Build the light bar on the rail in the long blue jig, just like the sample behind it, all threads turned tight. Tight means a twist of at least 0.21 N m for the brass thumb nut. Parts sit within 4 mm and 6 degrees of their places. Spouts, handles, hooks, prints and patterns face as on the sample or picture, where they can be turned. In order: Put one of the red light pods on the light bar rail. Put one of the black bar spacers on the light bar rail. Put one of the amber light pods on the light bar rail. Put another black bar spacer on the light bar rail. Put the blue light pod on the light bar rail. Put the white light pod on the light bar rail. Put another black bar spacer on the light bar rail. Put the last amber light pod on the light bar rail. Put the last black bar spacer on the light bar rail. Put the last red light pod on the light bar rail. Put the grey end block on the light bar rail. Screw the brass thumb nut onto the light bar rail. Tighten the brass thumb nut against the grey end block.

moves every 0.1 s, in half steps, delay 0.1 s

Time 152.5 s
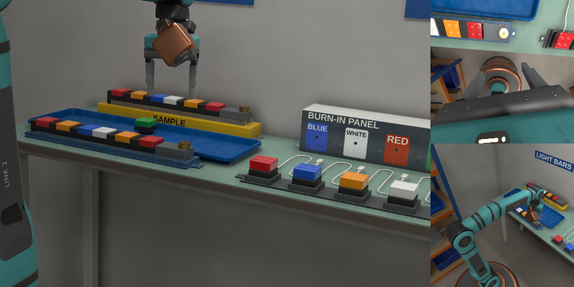C515 R480574602501600500599499484080

hold
hold
hold
hold
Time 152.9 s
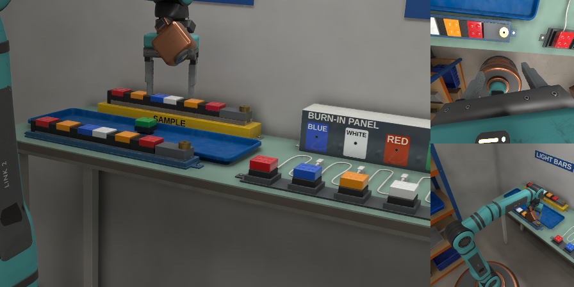C515 R479573602500600500599500484080

hold
hold
hold
hold
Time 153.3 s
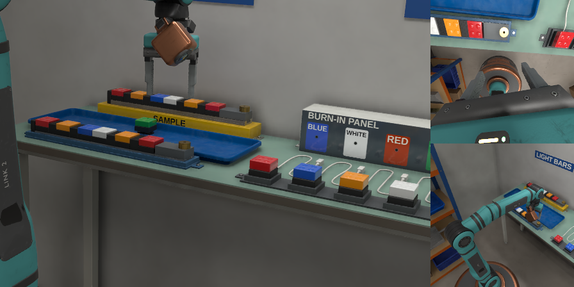C515 R479573602500600500599500484080

done
